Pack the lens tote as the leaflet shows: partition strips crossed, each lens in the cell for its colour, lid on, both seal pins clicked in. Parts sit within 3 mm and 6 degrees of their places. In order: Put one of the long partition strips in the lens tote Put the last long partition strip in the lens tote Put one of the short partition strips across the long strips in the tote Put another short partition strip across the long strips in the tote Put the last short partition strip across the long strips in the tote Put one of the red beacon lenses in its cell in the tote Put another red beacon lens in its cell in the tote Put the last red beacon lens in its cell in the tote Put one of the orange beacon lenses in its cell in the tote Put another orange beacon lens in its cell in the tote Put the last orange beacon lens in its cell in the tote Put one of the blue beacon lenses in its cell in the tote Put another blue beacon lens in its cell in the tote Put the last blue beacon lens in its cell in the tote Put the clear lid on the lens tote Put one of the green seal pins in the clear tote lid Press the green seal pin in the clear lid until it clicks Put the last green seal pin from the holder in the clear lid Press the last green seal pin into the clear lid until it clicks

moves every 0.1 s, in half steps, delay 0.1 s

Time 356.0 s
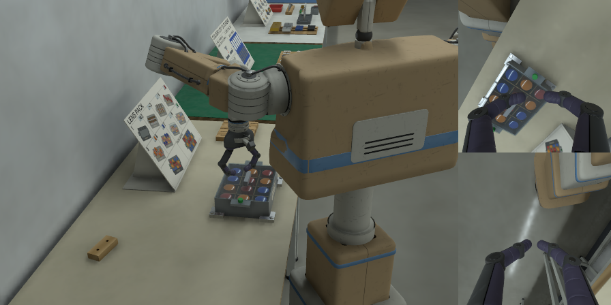C528 R626709623500600500401500487009t500487646i500512646e671610629 L496691583500600500412500453027t500522631i500479631e451596571

done
